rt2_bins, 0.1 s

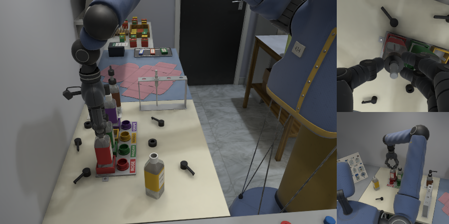R 888 -33 195, 0 2 -100, 4 -100 -2, 26, tips 0 -26 176, 15 23 177, -15 24 177. Base. Camera 848 684 710, -22 -80 -55, -96 26 0

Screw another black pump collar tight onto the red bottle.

0 128 128 127 126 129 87 236 128 128 128 128 128 128 128 128 128 128 128 128
